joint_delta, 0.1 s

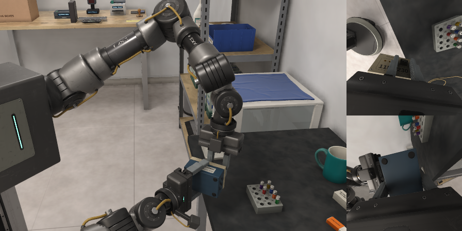R joints 56 -18 -75 63 -11 4 -40, 484 388 113, 9 100 0, 0 0 -100, 70. L joints -42 134 26 103 -52 29 60, 503 428 114, 2 -14 -99, 98 19 0, 30. Torso joints 616. Camera 858 -209 665, -56 69 -46, 78 63 0

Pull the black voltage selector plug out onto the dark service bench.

R500501500503502500499490 L501499500502500499501500
